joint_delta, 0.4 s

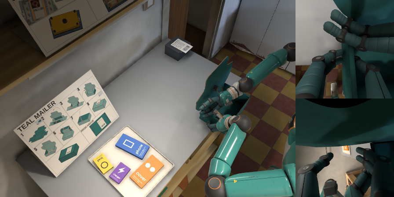R joints 85 43 -80 103 18 -13 -119, 520 130 966, 38 87 -31, -10 -29 -95, 56, tips 0 -37 145, 12 36 147, -12 37 147. L joints 62 53 -57 129 -146 80 -6, 470 97 875, 58 -20 -79, -7 -98 19, 6, tips 0 13 145, 12 -9 146, -12 -11 146. Torso joints 457. Base. Camera 249 835 2008, 40 -45 -80, -76 -65 -1

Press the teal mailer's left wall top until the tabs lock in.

R503573518582541498481523t500500500i500523498m500521498 L502501502505500504502494t500487494i500509496m500508497 B500500500
